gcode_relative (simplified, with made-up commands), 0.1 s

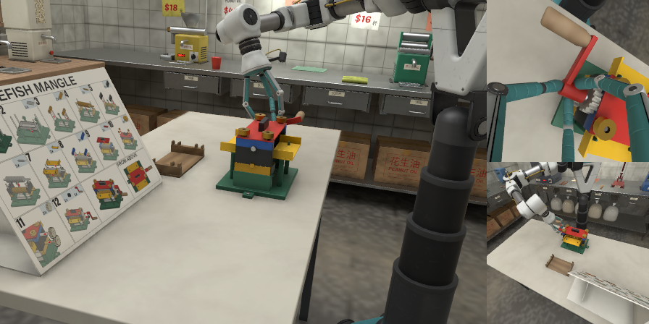R 349 -303 118, -24 36 -90, 62 77 15, 19, tips 0 -14 197, 14 9 198, -14 9 198. Base. Camera 823 756 413, -33 -88 -34, -94 33 6

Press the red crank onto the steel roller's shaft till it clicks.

G91 G1 X0.0 Y0.0 Z0.0 A0.0 B0.0 C0.0 S19.2
